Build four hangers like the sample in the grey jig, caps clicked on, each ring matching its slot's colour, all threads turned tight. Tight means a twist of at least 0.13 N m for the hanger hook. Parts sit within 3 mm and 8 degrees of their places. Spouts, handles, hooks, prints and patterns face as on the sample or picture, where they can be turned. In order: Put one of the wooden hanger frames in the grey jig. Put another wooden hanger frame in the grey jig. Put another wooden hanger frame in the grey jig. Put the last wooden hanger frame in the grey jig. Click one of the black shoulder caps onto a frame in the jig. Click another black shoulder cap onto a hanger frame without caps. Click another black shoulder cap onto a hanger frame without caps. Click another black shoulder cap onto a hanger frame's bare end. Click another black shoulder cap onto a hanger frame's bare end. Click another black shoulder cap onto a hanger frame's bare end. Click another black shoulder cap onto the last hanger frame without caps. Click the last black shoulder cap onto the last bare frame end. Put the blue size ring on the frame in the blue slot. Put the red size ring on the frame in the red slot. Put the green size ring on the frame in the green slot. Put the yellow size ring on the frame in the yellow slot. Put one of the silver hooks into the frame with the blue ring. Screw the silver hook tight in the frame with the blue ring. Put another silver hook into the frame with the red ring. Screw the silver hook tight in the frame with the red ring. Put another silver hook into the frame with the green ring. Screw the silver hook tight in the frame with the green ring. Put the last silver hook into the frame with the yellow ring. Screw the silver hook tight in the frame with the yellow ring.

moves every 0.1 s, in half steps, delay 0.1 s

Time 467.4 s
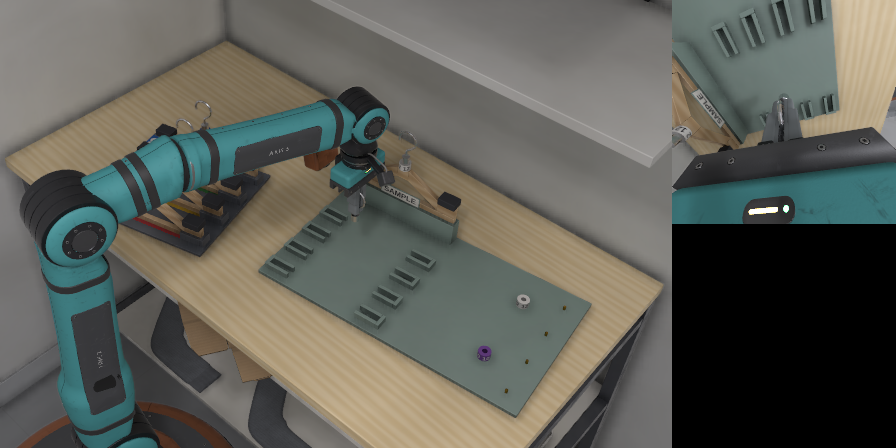C543 R510800575501600500436500423003

R407496541501450501500
R407498541501450501500
R407498541500450500500
R407498544500450500500
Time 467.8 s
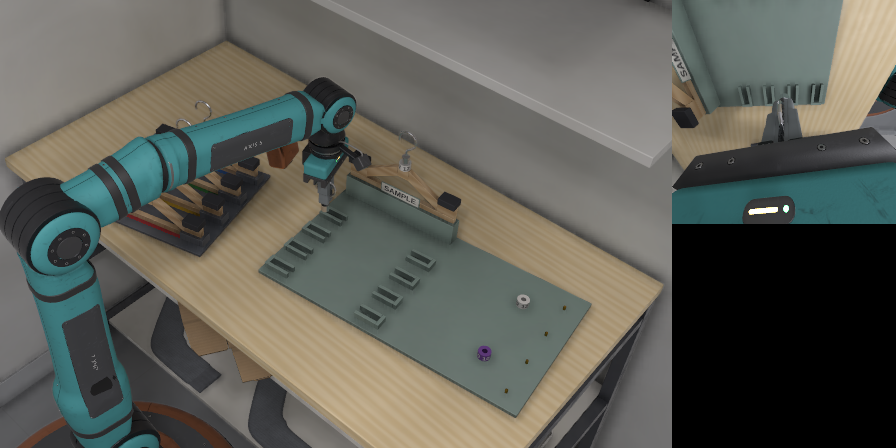C543 R496800582500600500461500408003

R406498542500450500500
R407496541501450501500
R407496541501450501500
R409498542501450501500
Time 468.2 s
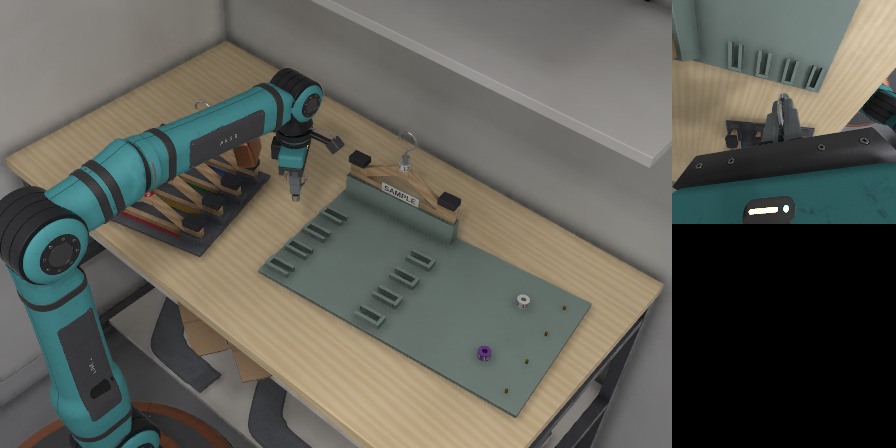C543 R480800589501600500489500401003

R407498541500450500500
R407498541500450500500
R407496541500450500500
R409498542500450503500
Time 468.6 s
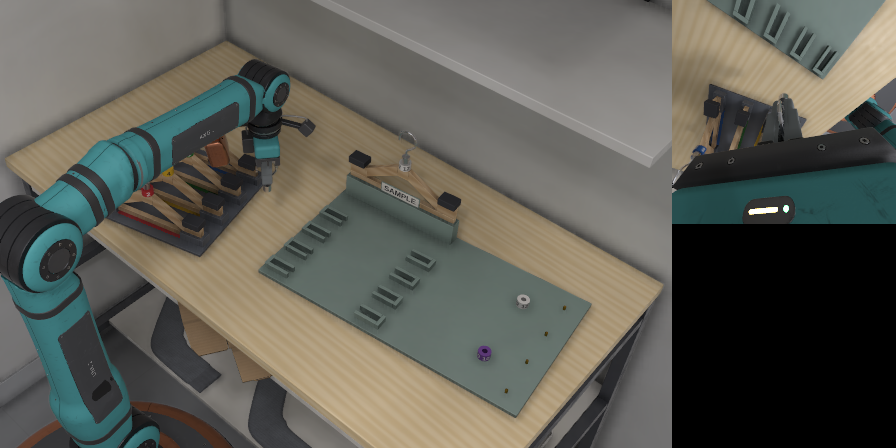C543 R466800597501600500517500402003

R409498542500450503500
R407498541501450501500
R407498541500450500500
R409498540500450500500
